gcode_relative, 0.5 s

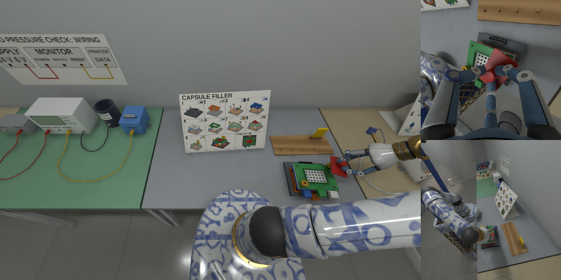R 307 -373 171, 18 49 -85, -30 -80 -52, 21, tips 0 -19 146, 15 9 146, -16 10 146. Base. Head 0 55. Camera 12 151 752, 57 0 -82, 0 -100 0

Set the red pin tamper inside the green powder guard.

G91 G1 X-12.0 Y46.7 Z-4.0 A0.4 B-0.3 C-47.6 S5.8
